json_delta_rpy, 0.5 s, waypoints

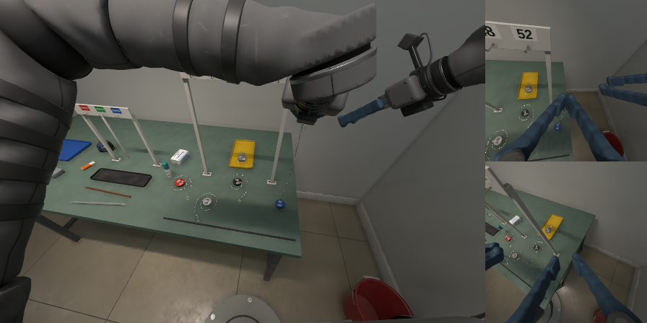R 502 -318 405, 58 27 -76, 43 -90 0, 27. L 478 -178 429, 70 -30 -64, -40 -92 0, 0. Camera 102 -3 631, 72 -3 -69, -4 -100 0

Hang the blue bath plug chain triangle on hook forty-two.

{"right": {"position": {"x": -1.2, "y": 10.0, "z": 3.5}, "rotation": {"roll": 0.3, "pitch": -0.3, "yaw": 0.0}}, "left": {"position": {"x": 36.2, "y": 78.8, "z": 52.5}, "rotation": {"roll": -1.1, "pitch": -1.9, "yaw": -0.1}}}
